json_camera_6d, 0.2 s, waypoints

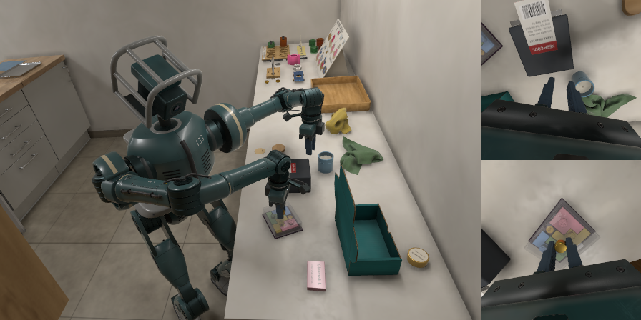R 137 174 1113, 12 81 58, -32 58 -75, 21. L 260 -40 1233, 11 81 58, 48 -55 68, 25. Base. Camera 851, -11 -81 -58
{"right": {"position": [0.137, 0.174, 1.113], "rotation": [0.941, 0.094, -0.324, -0.316, 0.582, -0.749], "gripper": 0.021}, "left": {"position": [0.260, -0.040, 1.233], "rotation": [-0.867, -0.202, 0.455, 0.485, -0.552, 0.678], "gripper": 0.025}, "base": [0.000, 0.000, 0.000]}

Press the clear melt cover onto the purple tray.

{"right": {"position": [0.137, 0.176, 1.114], "rotation": [0.941, 0.107, -0.321, -0.321, 0.582, -0.747], "gripper": 0.031}, "left": {"position": [0.260, -0.040, 1.234], "rotation": [-0.869, -0.201, 0.452, 0.481, -0.554, 0.679], "gripper": 0.025}, "base": [0.001, 0.000, 0.000]}
